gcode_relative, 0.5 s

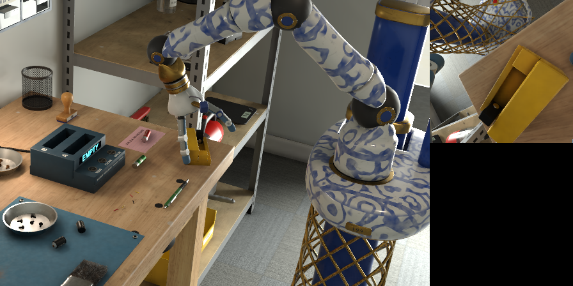R 143 -392 45, -20 41 -89, 39 -80 -45, 142, tips 0 -79 147, 78 45 143, -77 45 143. Camera 1647 113 870, -85 -26 -46, -35 93 11

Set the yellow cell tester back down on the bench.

G91 G1 X0.8 Y0.0 Z45.6 A-4.6 B-2.3 C0.5 S142.1
